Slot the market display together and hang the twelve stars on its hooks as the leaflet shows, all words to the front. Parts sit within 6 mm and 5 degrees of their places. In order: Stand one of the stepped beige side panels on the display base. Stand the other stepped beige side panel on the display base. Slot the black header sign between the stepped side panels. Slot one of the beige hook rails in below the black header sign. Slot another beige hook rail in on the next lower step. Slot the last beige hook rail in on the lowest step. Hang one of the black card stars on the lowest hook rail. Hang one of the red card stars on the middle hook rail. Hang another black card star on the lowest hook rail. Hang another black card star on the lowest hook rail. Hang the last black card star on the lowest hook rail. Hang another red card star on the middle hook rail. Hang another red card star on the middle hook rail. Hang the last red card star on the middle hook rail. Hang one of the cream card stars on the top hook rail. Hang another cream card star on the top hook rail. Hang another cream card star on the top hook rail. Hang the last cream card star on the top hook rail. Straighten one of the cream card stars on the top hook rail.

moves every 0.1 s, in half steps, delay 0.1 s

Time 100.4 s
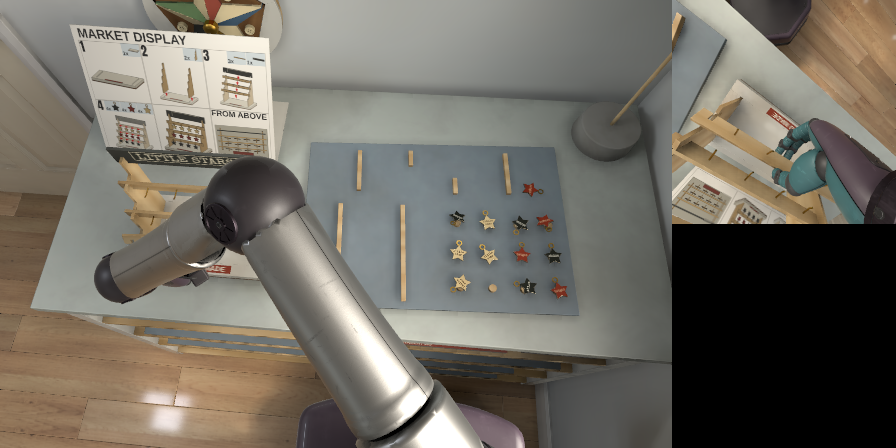C567 R421715334508547588496588453017t515530624i524562626m506563625r490542556l478541551e478604301

hold
hold
R502504500500504502500
R502510502502508502500
R502514502
R502512500
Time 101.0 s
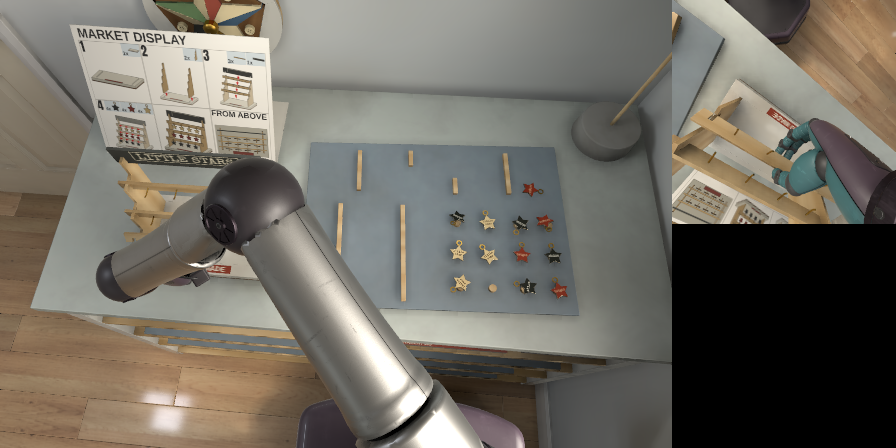C567 R422716335510547588494588454017t515530624i524562626m506563625r490542556l478541551e477605301

R504506499500502502500
R508502498
R512500497
R512500497
R508502498
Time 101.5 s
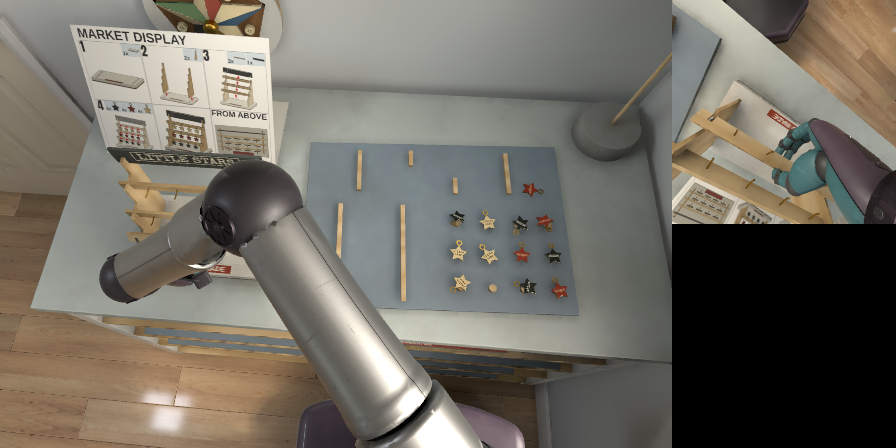C567 R423718335511546588493589454017t515530624i524562625m506563625r490542556l478541551e477606301

R503502497
R500504498
R498504498
R498506498
R498504498
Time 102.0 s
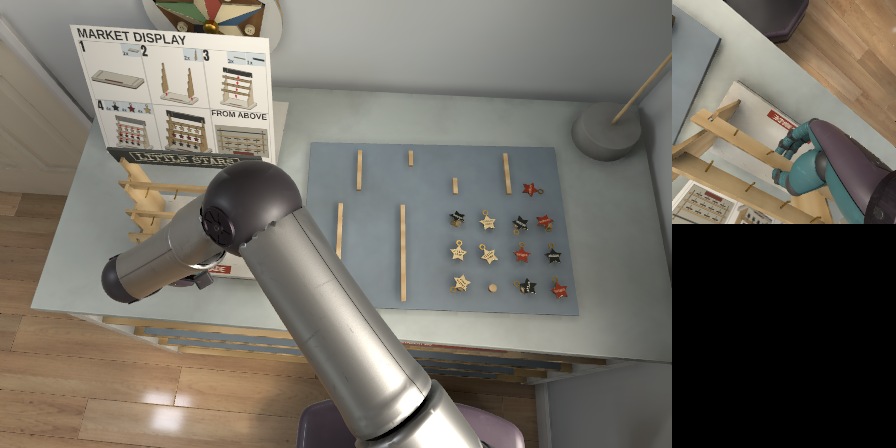C567 R423719335510547588493589454017t514530624i524562625m506563625r490542556l478541551e477606301

hold
R500500498
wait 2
R502498498500498500500
R502498498500496500500
R503500497
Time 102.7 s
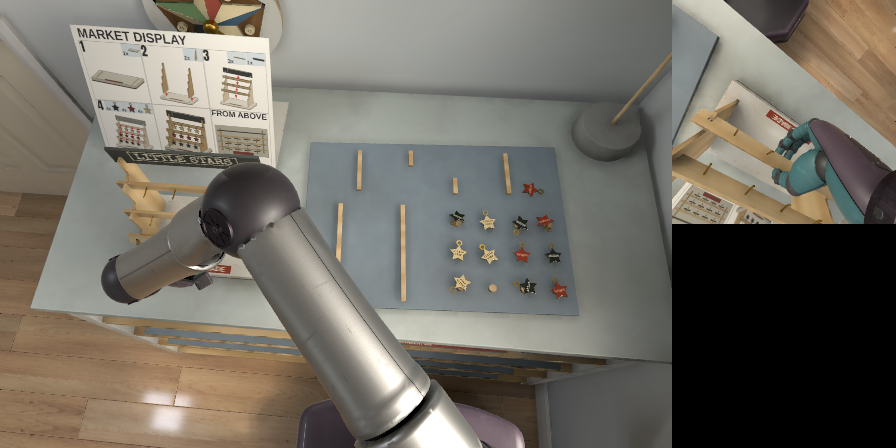C567 R422720335510547588493589454017t514530624i524562625m506563625r490542556l478541551e476607301

R503504497
R504506499
R502506500
R500502502
R502500502502500500500
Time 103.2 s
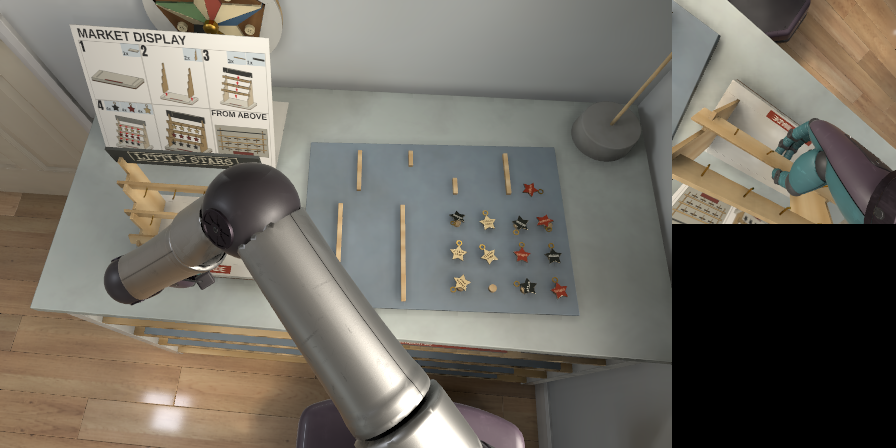C567 R422721335509547588494588454017t515530624i524562625m506563625r490542556l478541551e476607301

R502502502508500498500
R502504502516500498500
R502506500524500499500
R502506500530498497500e458514471
R502506500532500497500
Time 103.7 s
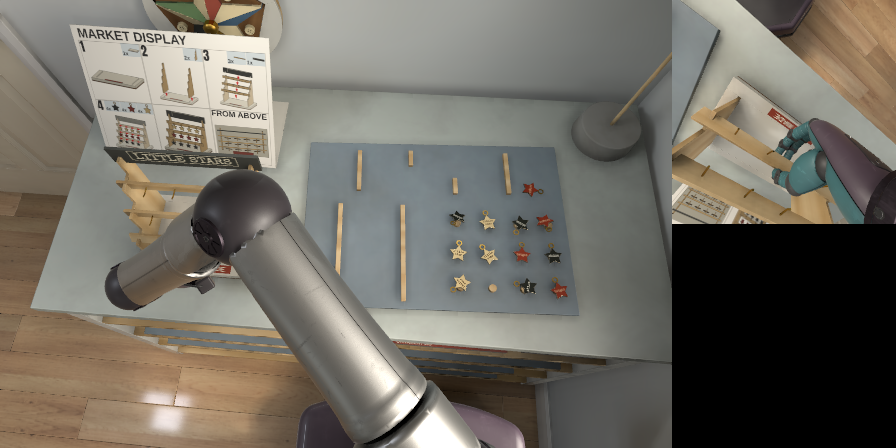C567 R422721335509540591494592460017t515530624i524562625m506563625r490542556l478541551e473608299

R502506500530500497500t501515496r500501499
R502506500528500498500
R502506500526498498500
R502510498531500499500
R502512498534500498500
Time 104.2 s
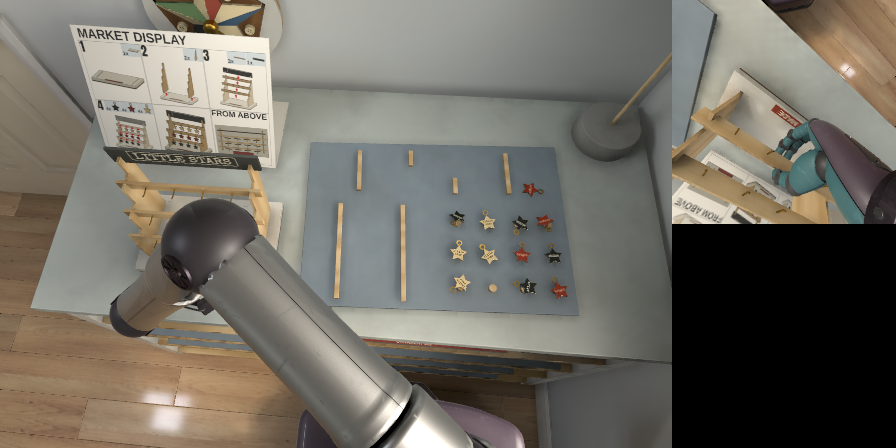C567 R422722335510521597496598480017t514530624i524562625m506563625r490543556l478541551e465611292

R501514496533500499500
R501510496526498498500
R501508496516500498500
R501504496
R499502496
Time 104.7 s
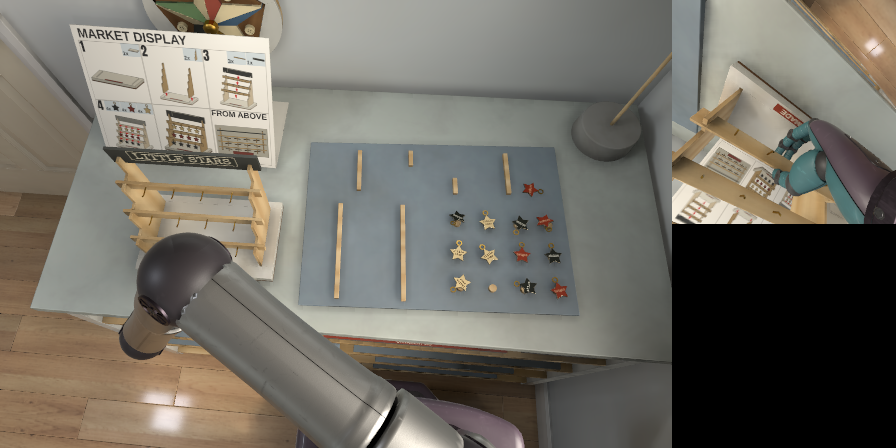C567 R422724335510501600497600499017t514530624i524562625m506563625r490543556l478541551e457618286

R497500497
hold
R499498496500498500500
hold
hold
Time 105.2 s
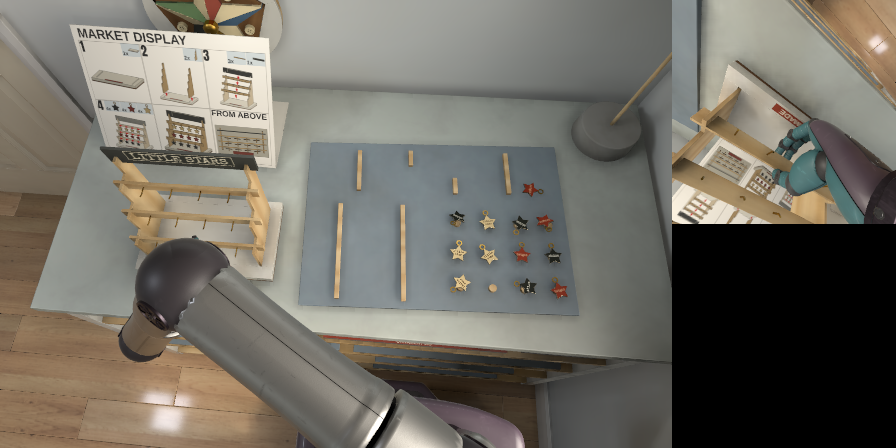C567 R421724335510499600498600501017t514530625i524562625m506562625r490543556l478541551e457619285

hold
Rt501508498i499496499m500497499
Rt500499500i500499500m500499500
Rt500498500i500502500m500502500
Rt500496500i500504500m500504500
R502498498t500493500i500509500m500509500r500499502l500499502
Rt501495500i500507500m500506500r500497503l501497503
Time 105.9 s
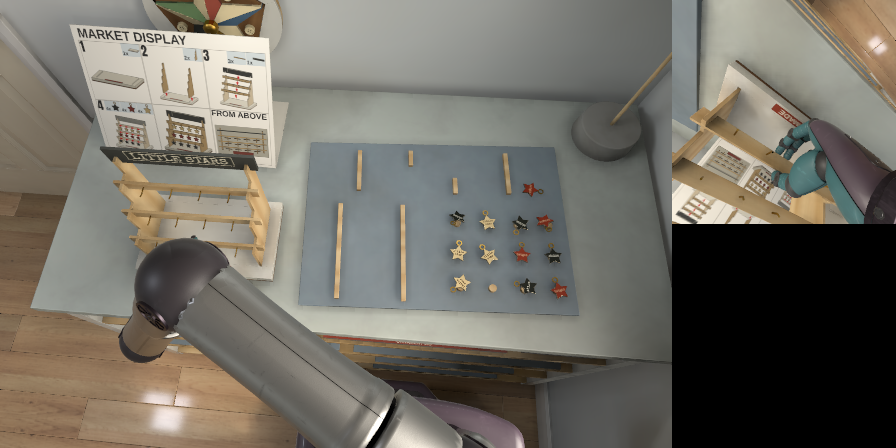C567 R421724335509500600498600501024t514526625i524565626m506566625r490543556l478541551e457619285

Rr500499505l501498505
Rt501500500r500499503
R501498496r500500502
R502498491r500500502l500500502
R500498484r500500502
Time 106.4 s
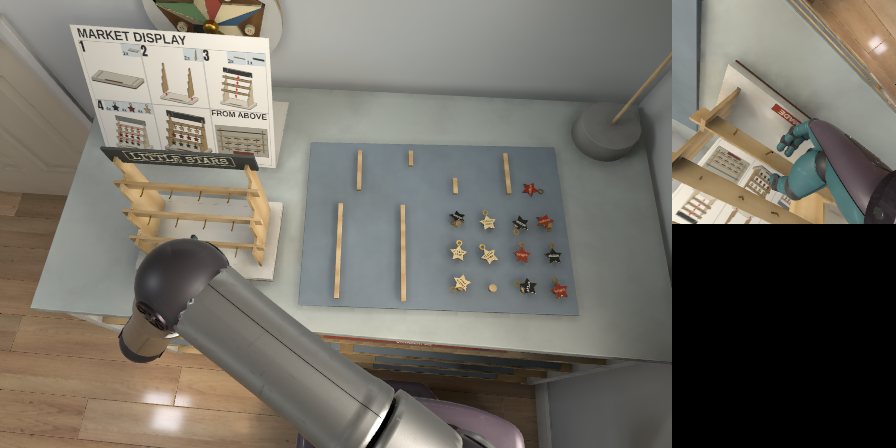C567 R421724335509499600498600501034t515522625i524571626m506571625r490541561l479539556e457619285

R500498471r500500502l500500502
R498494455r500500502e491500488
R496488437r500500502l501500502e488496482
R494482430r500500502
R494480430
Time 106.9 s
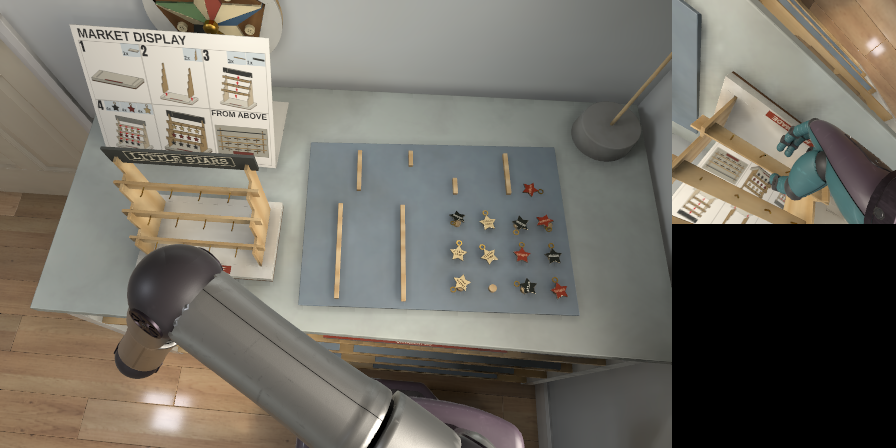C567 R420723327509500600498600501033t515522625i524571626m506571625r490541565l479539559e455618283

R497482441r500499501
R498486457
R500490475
hold
hold
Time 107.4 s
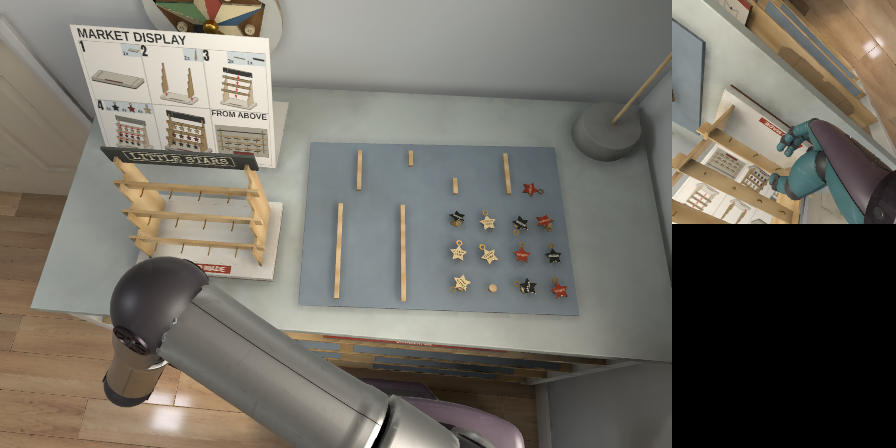C567 R420720318509500600498600501033t515522625i524571626m506571625r490540566l479539560e453615279

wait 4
R502498500
hold
hold
R502498500i500502500
Rt500492501i499510502m500492496
Rt500480501i496522501m499476477
Rt500471499i494528499m500476462
Rt500474497i494523496m500486462
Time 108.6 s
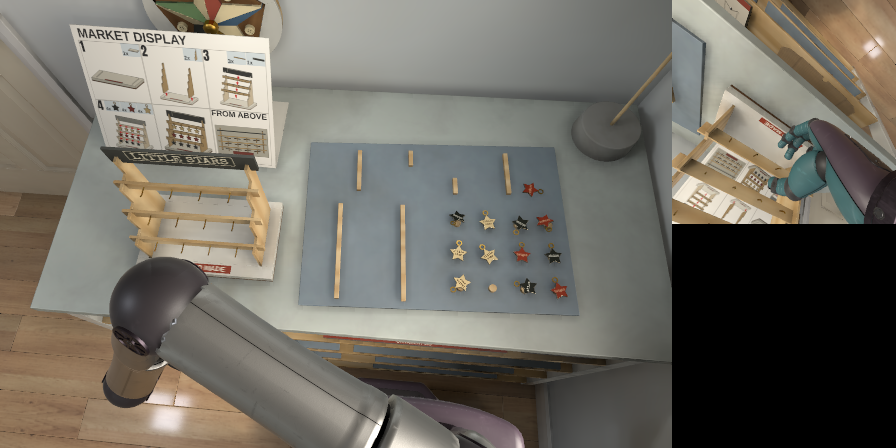C567 R420720318509500600498600501042t515514626i522583627m506558617r490540566l479539560e453615279

Ri495512497m501496478
Rm501498491
Rm500499494
hold
B500499500
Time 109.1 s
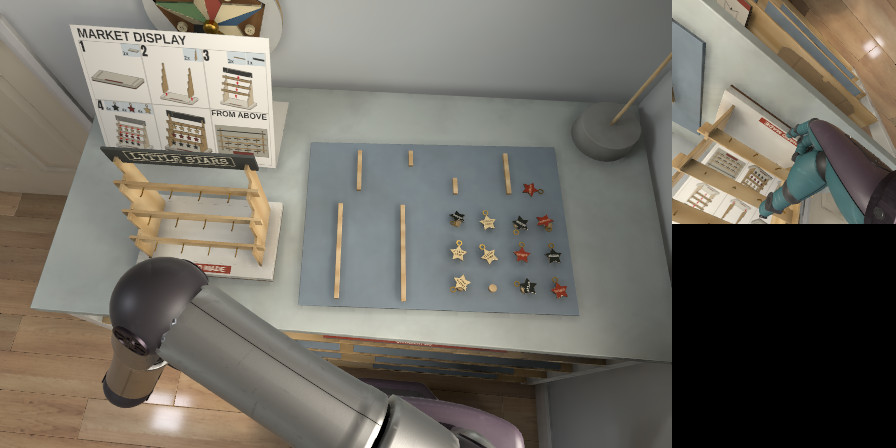C567 R420720318509500600498600501071t515488623i515605624m506543577r490540566l479539560e453615279

B500490500
B500474500
B501458500
B501448500
B501446500
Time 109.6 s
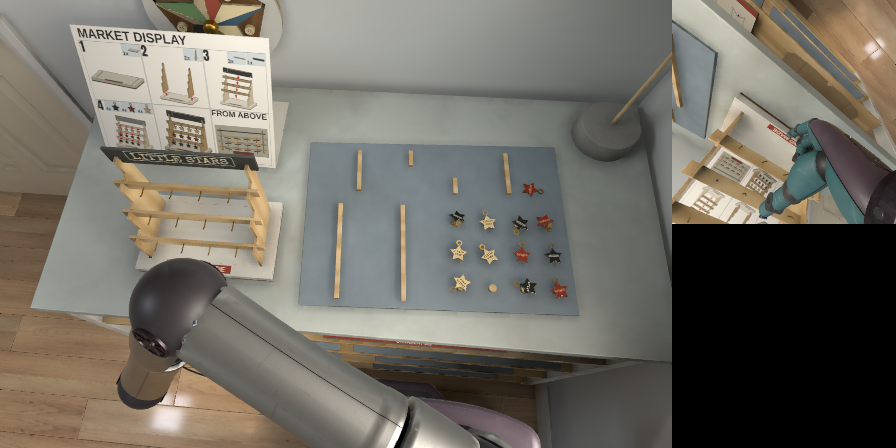C567 R428720317509499600498600501072t515488623i515606624m506543574r490540566l479539560e462615278

B501451500
B501464500
R496502499 B500482500
hold
hold
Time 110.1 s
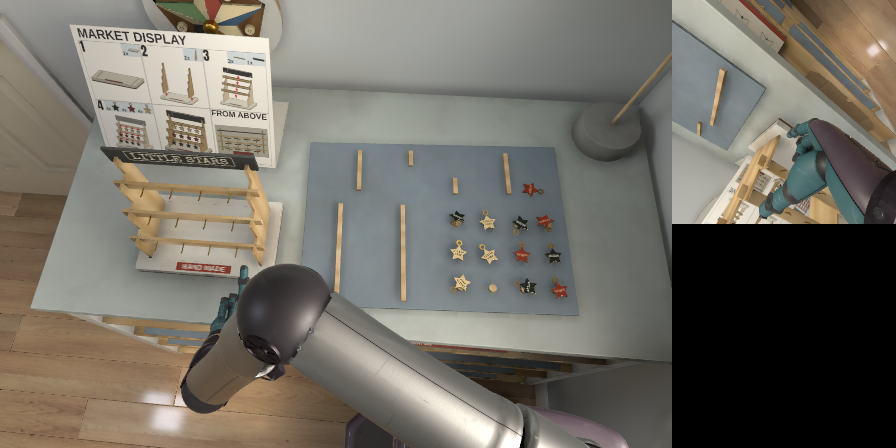C567 R451720316509500600497600501072t515488623i515606624m506543574r490540566l479539560e484616277

hold
hold
hold
hold
hold
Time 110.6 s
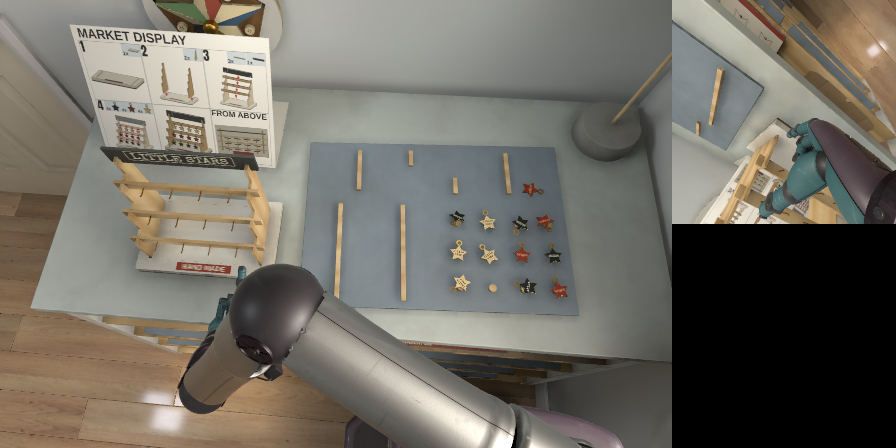C567 R450720316509500600498600501072t515488623i515606624m506543574r490540566l479539560e483615277

hold
hold
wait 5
R505498497500502502500t500515501i500484501
R507498496503506503500t500516501i500482499
R513498495504514507500t500513498i500486494
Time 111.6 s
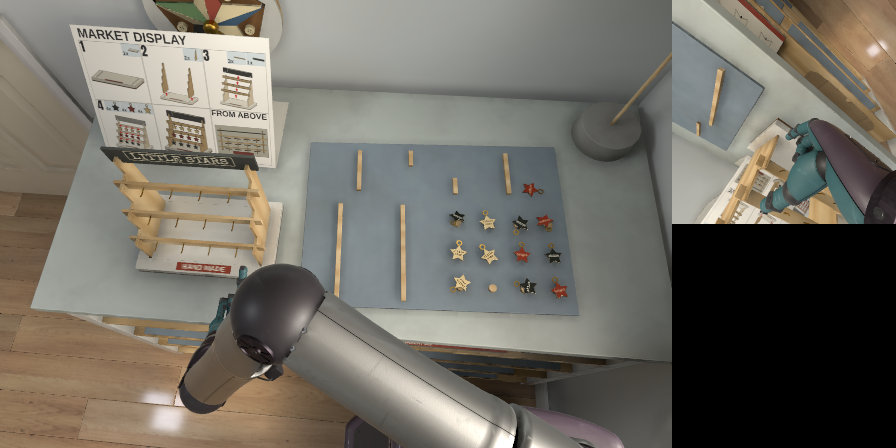C567 R450720315510499600497600501057t515497625i515595625m506543574r490540566l479539560e483615277

R517498494507520511500t500509493i501487483
R523496493510528516500t501511485i501489485
R529496491513534520500t501510485i501490491
R539496489516546527500t501511490i501490498
R546496487520558532500t501511496i501495500
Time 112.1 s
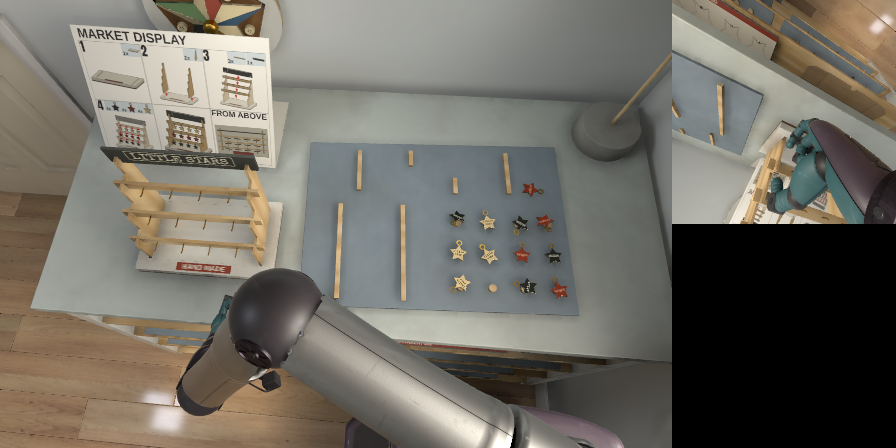C567 R455720314527496596488599508028t516515609i517574608m506543574r490540566l479539560e483617276

R554496486523566536500t501509499i501495500e499524506
R557494487523570538500t499499499i500497499m500500499l500500499e505518513
R559492489525570539500t500497500i500498500m500501500l500501500e508516519
R560492492525570539500t500499500l500501500
R562492494527570539500t501504500l500500501
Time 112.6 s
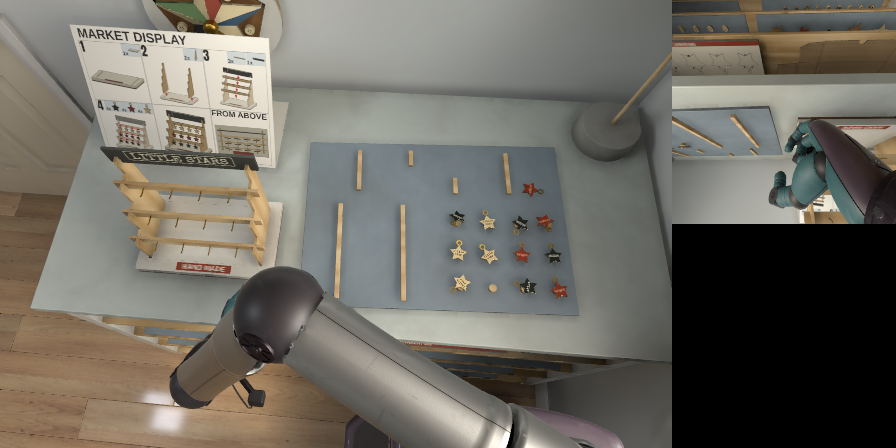C567 R467719311568495573472591532019t517521607i517568608m506544574r490540566l479539560e483620277

R563492496529570538500
R566492499533570538500t500502499i500497499m500500499r500500499l500500499
R566494503535570537500t500502500i499500500m501500500r500501500l500500499
R570494509537572537500t500501500i500501500e534492541
R573494514541572534500i500501500m500500501r500500501
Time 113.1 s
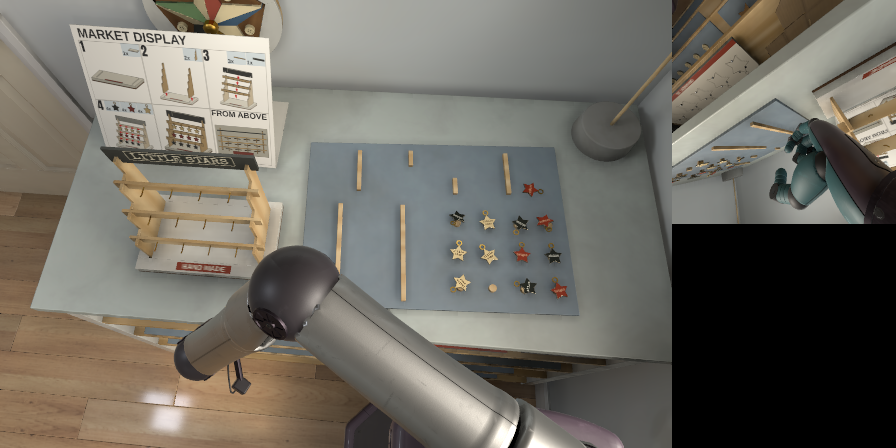C567 R481718310595506532474572564014t517526606i517567608m506544574r490540566l478539559e487619283

R576494517542572531500
R576496519546570530500
R579496523547572528500
R580496527549572528500
R581496531553572525500e551482542
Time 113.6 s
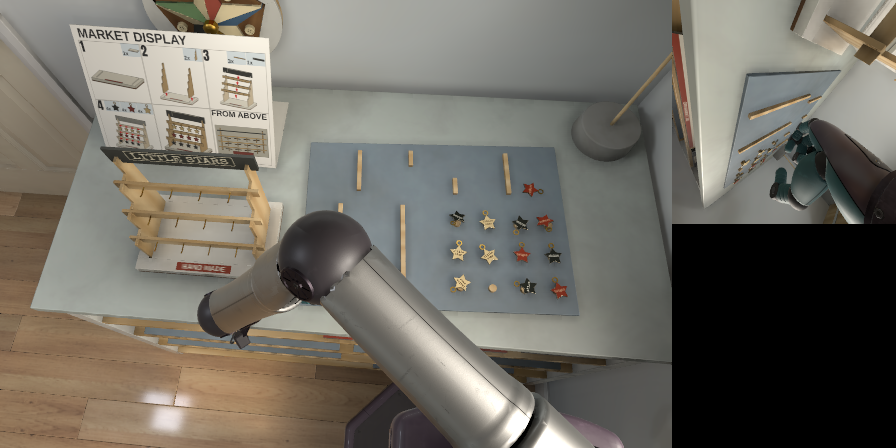C567 R496718312596526487500544590014t517526606i517568608m506544575r490540566l478539559e495615291

R583498532554572522500
R586498536556574520500
R589498539558574520500
R590500543559576517500
R593502546561576515500
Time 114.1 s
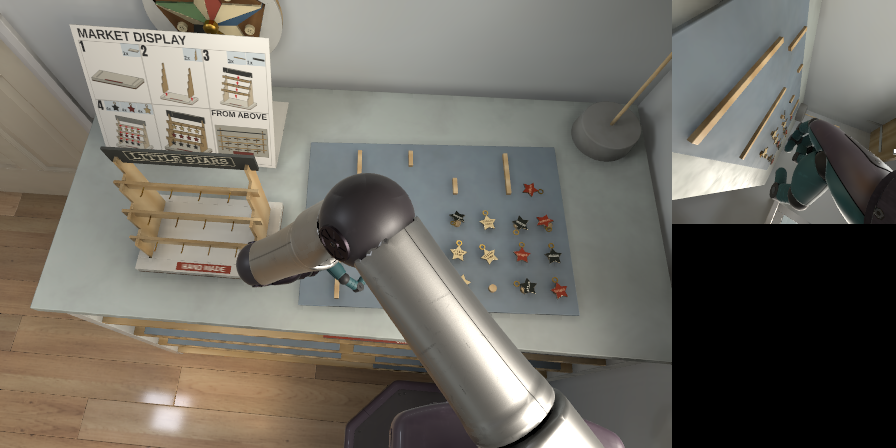C567 R512719319574552457543512589014t517526606i517568608m506544575r490540566l478539559e505611299

R594502550562576512500e561490535
R596504554563576508500
R597504558565578506500
R599506564564580504500
R598508570566582501500
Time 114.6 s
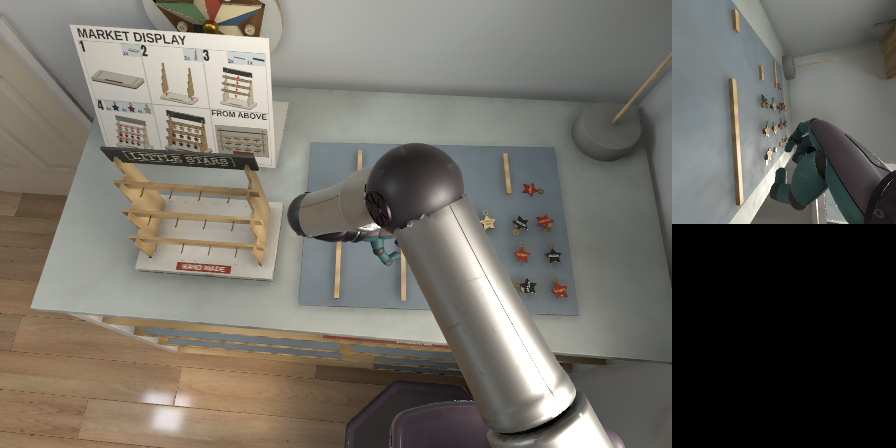C567 R530721330544577454584484552014t517526606i517568608m506544575r490540566l478539559e518608306

R599510574566582499500e562516531
R599512576567584495500e564524530
R601514575566584493500
R601522575566584493500
R595532573564580493500
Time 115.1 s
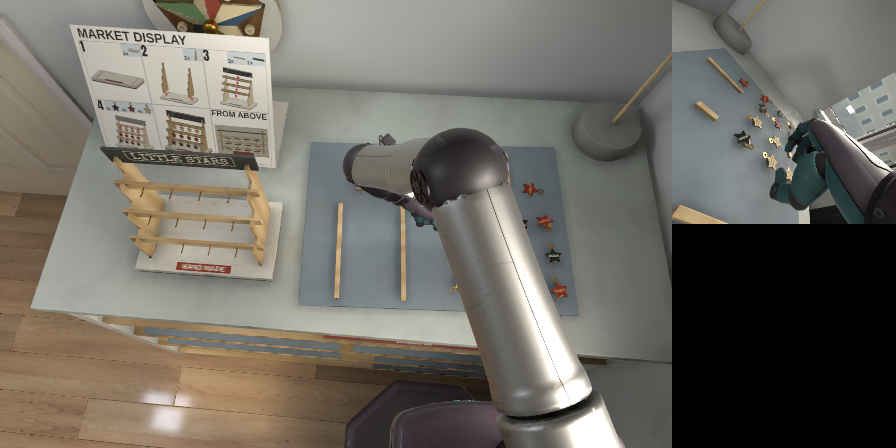C567 R549725346523594475595473486014t517526606i517568608m506544575r490540566l478539559e530611312

R575552557551562497500
R550566538534542496500
R524564517
R512550506508508500500
R504530501
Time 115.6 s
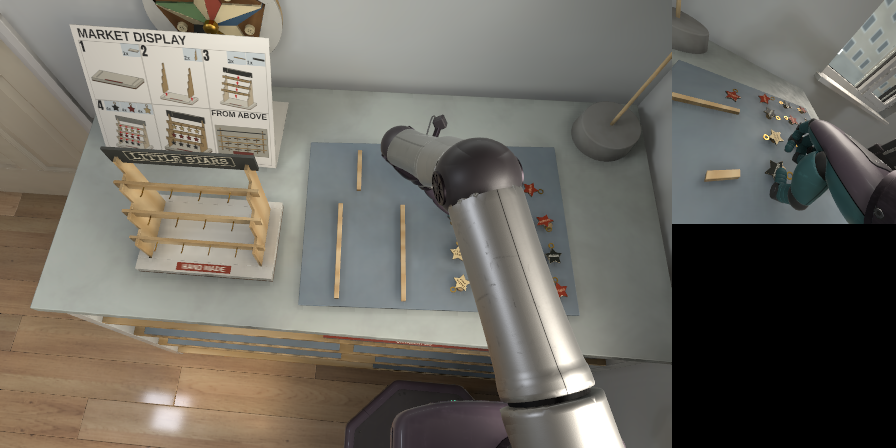C567 R561736357521598495582480447014t517526606i517568608m506544575r490540566l478539559e538623316

R502516498
R502508498500500500500
hold
hold
hold
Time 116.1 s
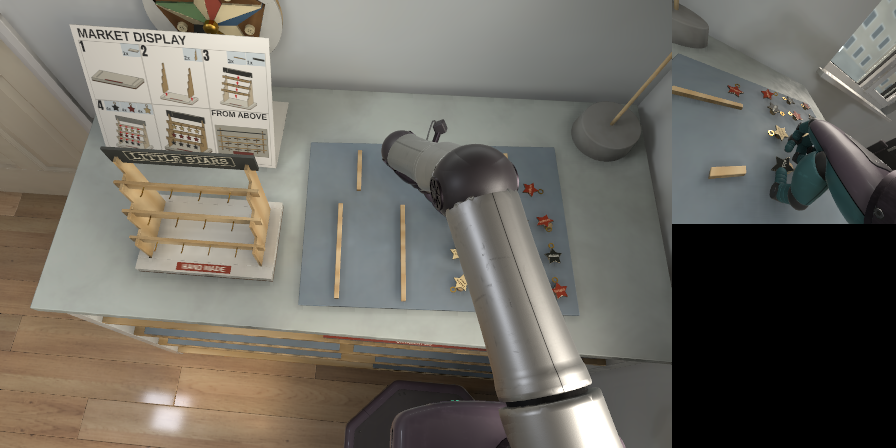C567 R561739357520598495582480446014t517526606i517568608m506544575r490540566l478539559e538627317

R502502498504500501500
R501508496508500500500e504496499
R501512496
R502516498
R502516498502500500500
R502514500
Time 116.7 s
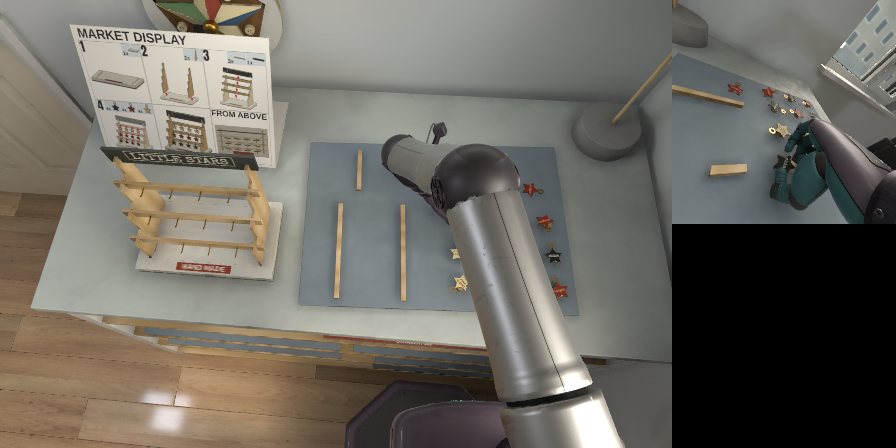C567 R561741357520598499582482446014t517526606i517568608m506544575r490540566l478539559e538627317

hold
R502504498
hold
hold
hold
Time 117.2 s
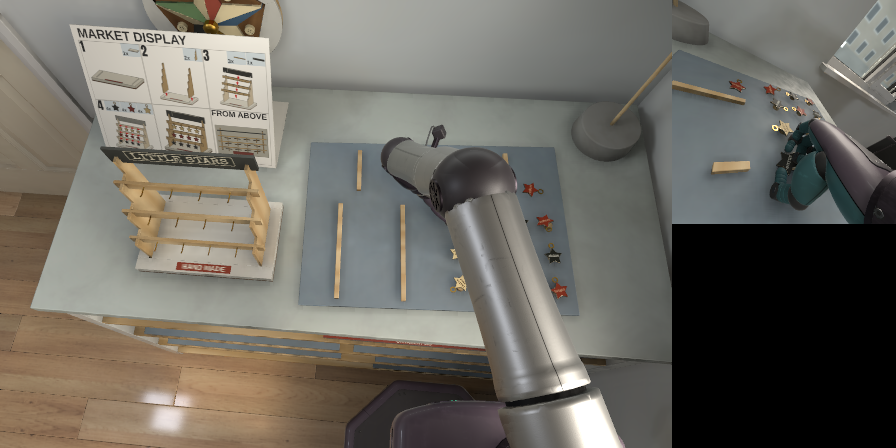C567 R561743357521598499582482445014t517526606i517568608m506544575r490540566l478539559e538629317

hold
hold
R502500498
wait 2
Rt500505500i500495500
hold
Ri501495500
Ri501495500
Rt500499499i500498499m500500499r500500499
Rt500501498i500497498m500500497r500500497l501500498
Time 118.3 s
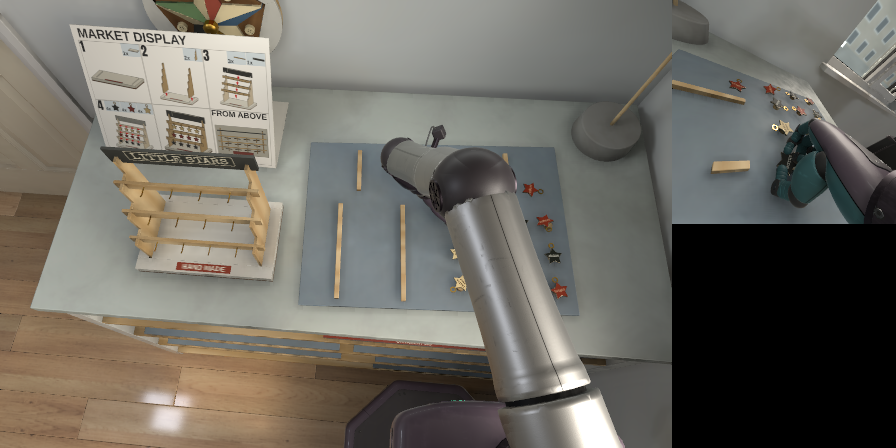C567 R561743357520598499582482445008t518530607i518563608m506544575r490540566l478539559e538629317

R502498498
R502494498t500504499i500497499m500500497r500500497l501500497
R502486498m500500497r500500497
R502478498i501496499m500500497r500500497l500500498
R502476498t500502499i500497499m500500497r500500497l500500498
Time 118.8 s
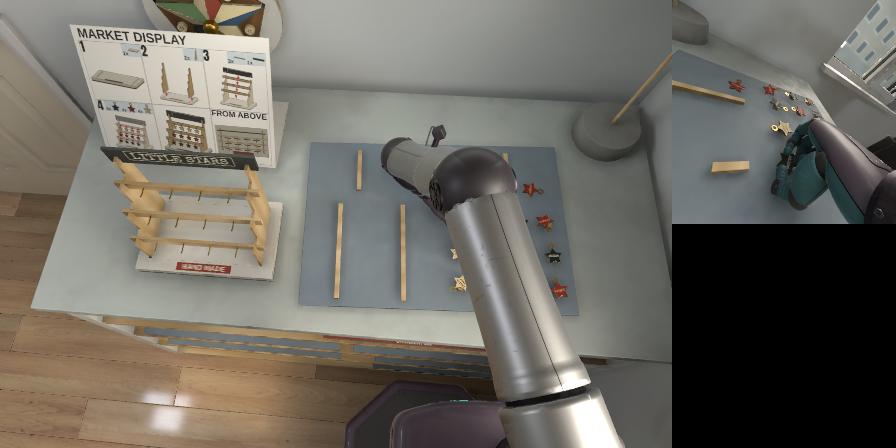C567 R561743357520598499582482445008t518531606i518562608m506544570r490540562l479539556e538628317

R502478498t500501500m500500497r500501498l500501498
R502484498m500500499l500501499
Rt500501499l500501500
Rm500500501l500500501
hold
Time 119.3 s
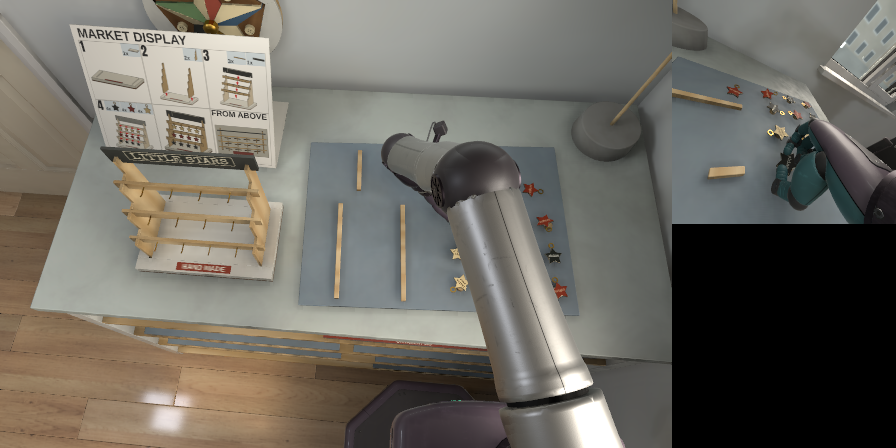C567 R561739357520598499582482445007t518531607i518562608m506544567r490541560l479540554e538625317

hold
R502494498
R502486498
R502472498
R497458495500496498500
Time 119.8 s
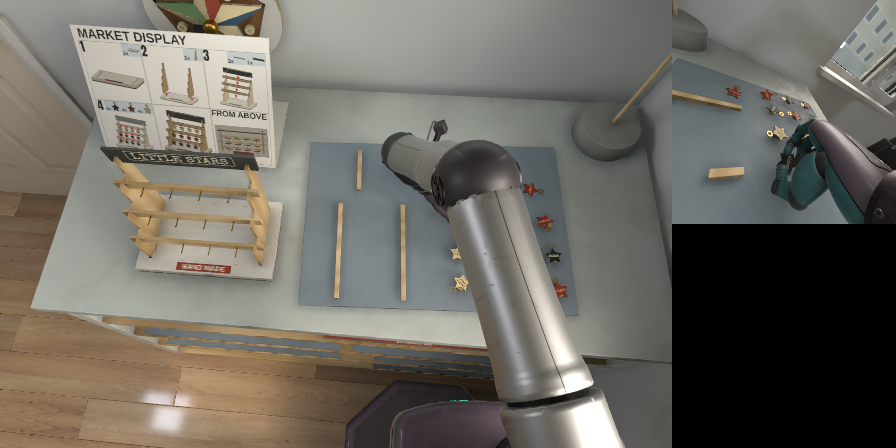C567 R561738357521598499582482445007t518531606i518562608m506544568r490541560l478540555e538624316

R480448486497482495500
R457444475493466489500
R429458461490448482500e421456469
R410474449488434476500e398468458
R401490443485424473500e384488451
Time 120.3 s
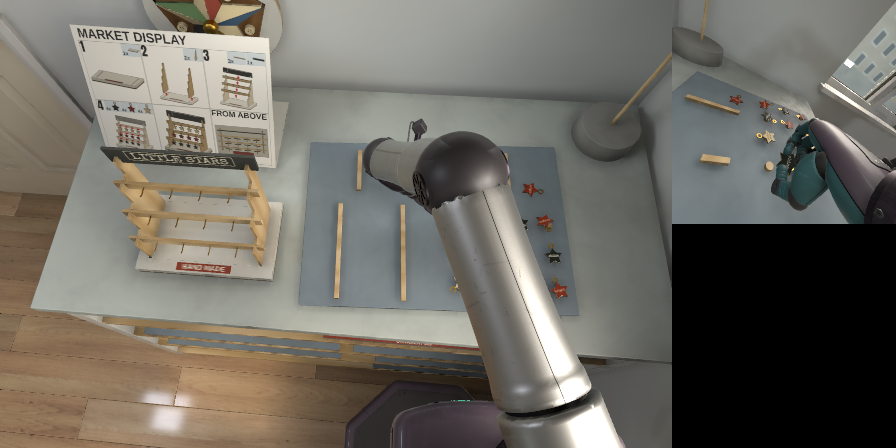C567 R554729353527596500590475463007t518531606i518562608m506544568r490541560l478540555e531614313

R398498441485420471500e378498442
R398502441485420471500
R398502439486420473500
R398502439485422473500r500501501
R398502439485422473500
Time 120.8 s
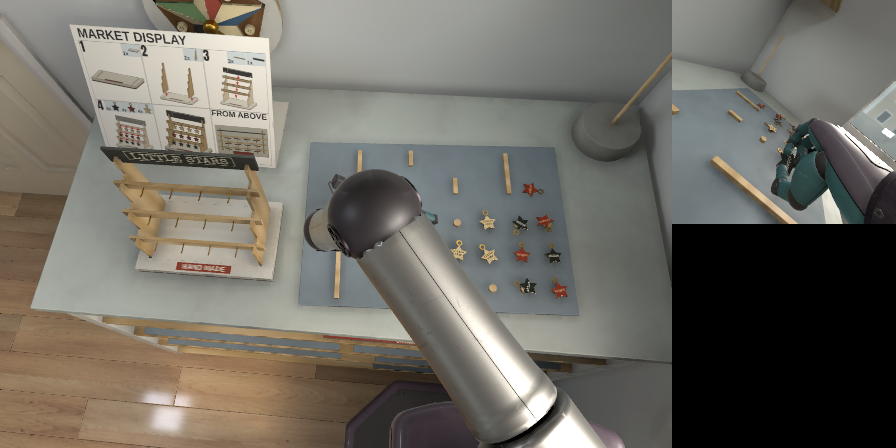C567 R533728342543590511588456519007t518531606i518562608m506544568r490541560l478540555e507613301

R396502442487422470500e407518417
R395502444487422468500e414518413
R393502446487422468500e423522413
R389502447488424466500e428522410
R386502452490424465500i501496498r500500499e437522412
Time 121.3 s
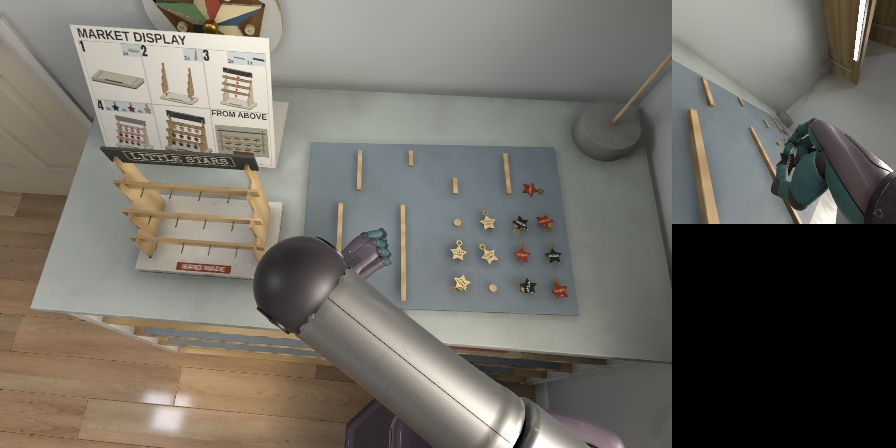C567 R512728331551581528553444564007t518531606i518562608m506544568r490542561l478540555e488615284

R385500455490426463500i501497498
R382502459492426463500i501496498
R381500464493428461500t500502499m500500499l500500499
R377500467495430460500r500500499
R376500471495432458500m500500498r499501498l500501498
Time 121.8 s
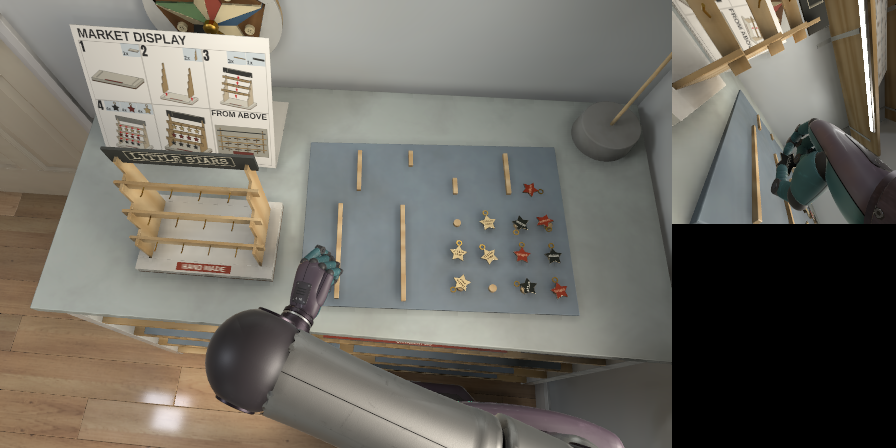C567 R487728324551570550498442582007t518531606i518562608m506544567r490542560l478540554e477620266

R373500476496432458500
R372498480498432455500m500501498
R369498485502434454500r500500499
R368498487504436454500e488516458
R367498492504436454500e490520465
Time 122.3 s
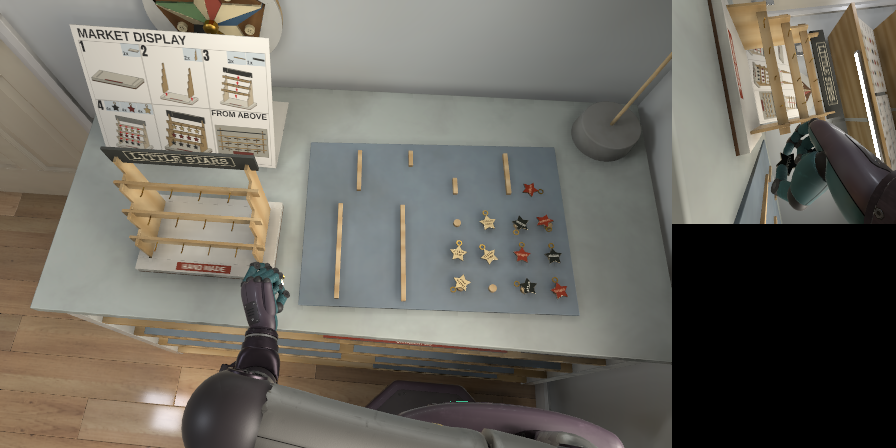C567 R461728320542556572444453569008t518531606i518562608m506545565r490542558l478541553e472623252

R367498494506438454500
R368498495506438454500
R366498498506438454500
R367498504506436454500
R373500511504438456500
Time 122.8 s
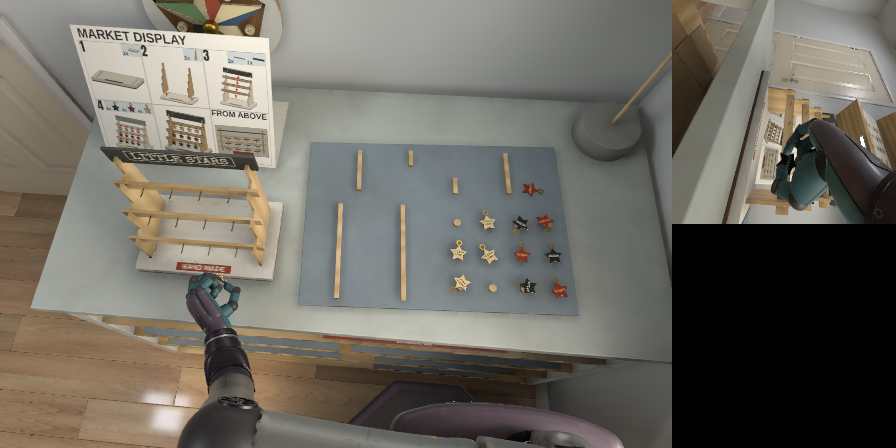C567 R432727319523541588409477535008t518531606i518562608m506545565r490542557l478541552e470627245

R398506530504448462500
R429512547502462473500
R465516553
R488514546499490494500
R501508533
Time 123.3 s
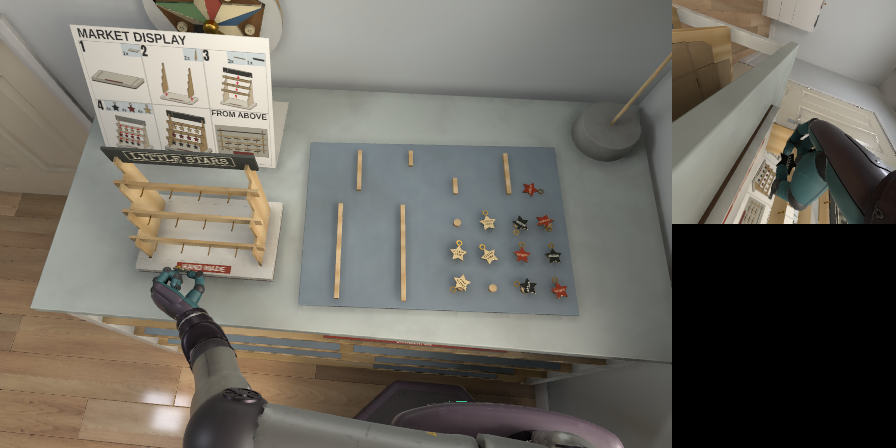C567 R414729326505535593400498506008t518531606i518562608m506545565r490542557l478541552e470630247

R502504518t500501499
R504502509i500497498m500499502r500500501l501500501
Rr500499502l501499502
Ri500497499m500499502
Rm500500502
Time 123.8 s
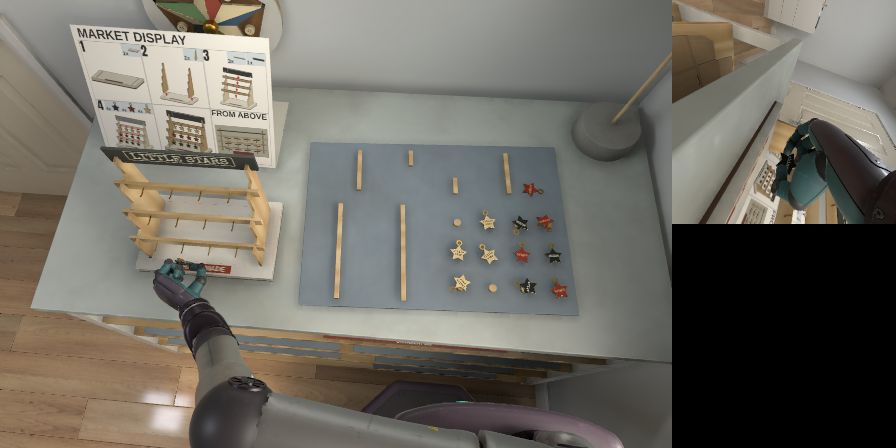C567 R414730329504536593400498505008t518531606i518562608m506544566r490542559l479540554e471632250

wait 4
R502496500
hold
hold
hold
R500498508498500500500
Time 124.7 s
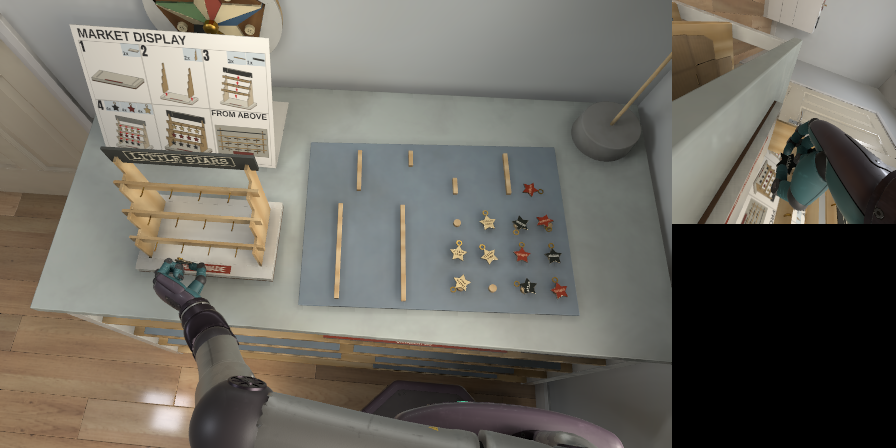C567 R414730330504536593400498505007t518531606i518562608m506544568r490541560l479540554e471632250

R500500516494500501500
R501502524
R503504524
R505506521
R504506518
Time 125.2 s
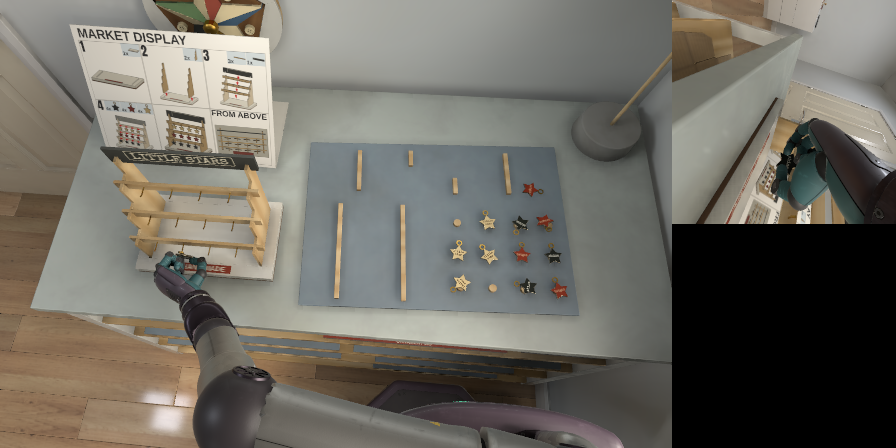C567 R414731333504538592400497505007t518531606i518562608m506544568r490541560l479540554e471632253

R503504512
R502502508
hold
R502500502
hold
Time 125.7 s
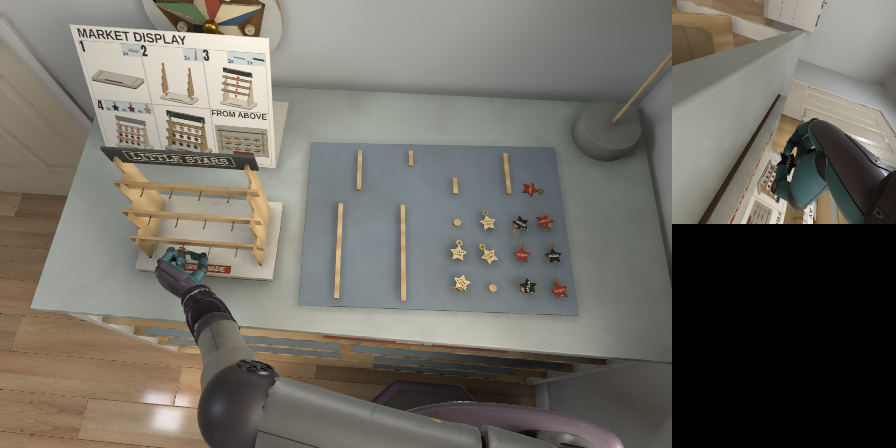C567 R414732336504538592400497505007t518531606i518562608m506544568r490541560l479540554e472634255

hold
Ri500498499
Rt499500500i500499500
Rt500498500i500502500
Rt500495501i500505500
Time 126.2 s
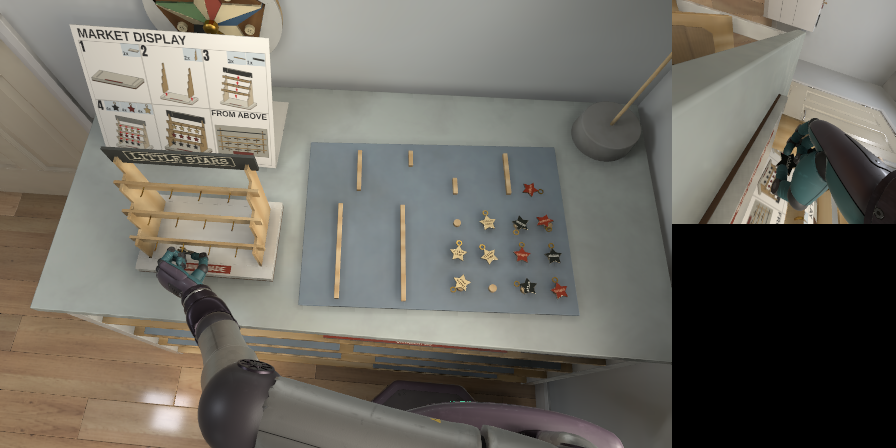C567 R414732336504538592400497505008t517531606i518562608m506544568r490541560l479540554e472634255

Rt500496500i499505500m500500501r500500501
Rm500500503r500500502l500500502
Rm500500504r500501503
Rm500500504r500501503
R501498496r500500502l500500502
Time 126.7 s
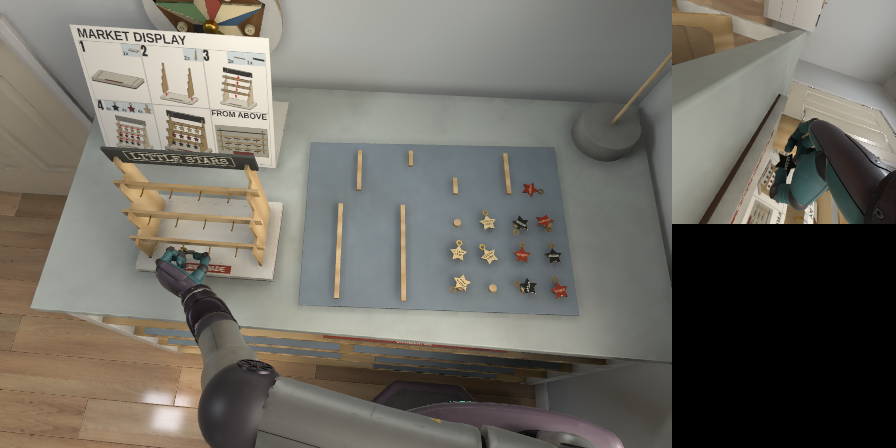C567 R414732336504538592400497505015t518526606i517568608m506544572r490542562l478540556e472634255

R502498491r500499503
R501496477m500500501
R499492461r500499502l500500501
R506480445496502499500
R521466438491510496500
